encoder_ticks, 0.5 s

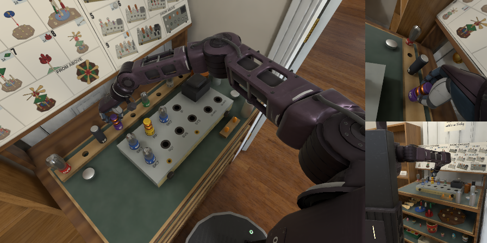R joints 80 53 -99 71 97 -36 -12, 600 -305 71, -1 0 -100, 89 45 0, 18, tips 13 23 104, 20 55 105, 5 54 106, -9 34 52, -18 33 47. Torso joints 684. Base. Camera 255 -15 614, 17 -54 -83, -96 -29 -1
2962,2649,916,2857,3150,1638,1908,18,13,23,104,20,55,105,5,54,106,-9,34,52,-18,33,47,684,0,0,2048

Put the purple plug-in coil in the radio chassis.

3034,2773,920,2998,3127,1573,1939,3,13,31,102,19,51,104,5,49,104,-9,35,50,-18,34,45,686,0,0,2048
